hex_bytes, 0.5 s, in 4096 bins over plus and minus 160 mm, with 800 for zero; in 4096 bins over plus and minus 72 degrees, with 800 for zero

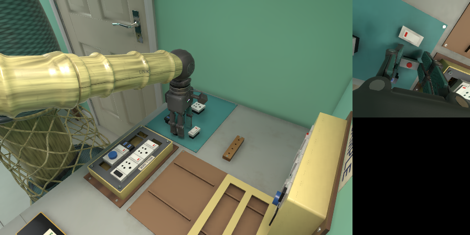R -1 501 556, 0 100 0, -51 0 -86, 43. Camera 1321, -2 64 77, 100 4 0

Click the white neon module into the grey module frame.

7FD7FD7297FF7FD800B4D
